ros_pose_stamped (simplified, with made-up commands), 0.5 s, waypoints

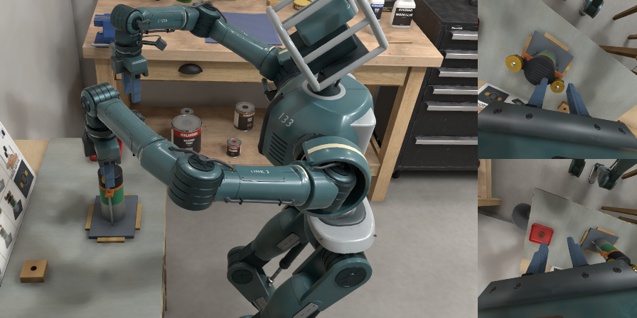R 491 -176 248, 0 0 -100, -53 85 0, 38. L 529 94 188, 1 0 -100, -33 95 -1, 38. Base. Camera 356 1043 988, -11 -78 -61, -99 8 7
right_pose: {position: {x: 0.4915, y: -0.1765, z: 0.2476}, orientation: {x: 0.275, y: -0.962, z: 0.002, w: 0.002}}
right_gripper: {position: 0.0381}
left_pose: {position: {x: 0.5288, y: 0.0940, z: 0.1879}, orientation: {x: -0.165, y: 0.986, z: -0.002, w: 0.004}}
left_gripper: {position: 0.0379}
base: {forward: 0.0000, left: 0.0000, turn_left: 0.000}

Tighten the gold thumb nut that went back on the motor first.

right_pose: {position: {x: 0.4959, y: -0.1555, z: 0.2476}, orientation: {x: 0.275, y: -0.962, z: 0.002, w: 0.002}}
right_gripper: {position: 0.0351}
left_pose: {position: {x: 0.5061, y: 0.1372, z: 0.2357}, orientation: {x: -0.126, y: 0.992, z: -0.003, w: 0.004}}
left_gripper: {position: 0.0803}
base: {forward: -0.0002, left: 0.0001, turn_left: 0.000}
